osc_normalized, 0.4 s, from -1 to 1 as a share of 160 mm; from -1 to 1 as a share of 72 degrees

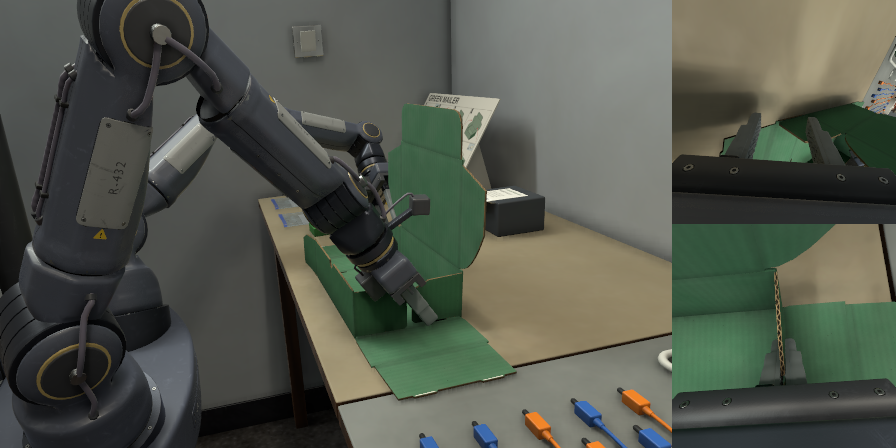R 515 -131 819, 55 -1 -84, -1 -100 0, 3. L 601 224 844, -1 -71 -70, 15 -69 70, 50. Base. Camera 233 -767 1173, 23 93 -29, 96 -26 -8

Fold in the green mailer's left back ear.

[0.000, -0.002, 0.000, 0.000, 0.000, 0.000, 1.00, -0.161, -0.160, -0.023, 0.041, -0.199, -0.076, 0.09, 0.000, 0.000, 0.000]
